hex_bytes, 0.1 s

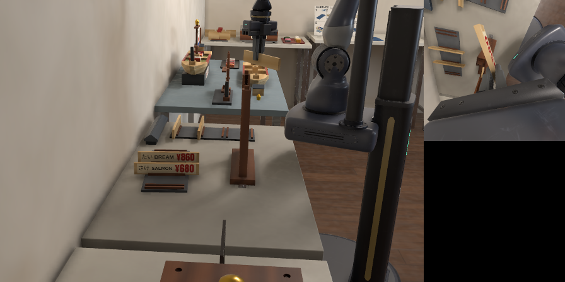R 163 273 1648, -2 100 -3, 88 3 47, 8. Base. Camera 635, 1 33 94, 100 -2 0

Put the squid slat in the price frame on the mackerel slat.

73A7627E67FF7FB98BFFF800800800
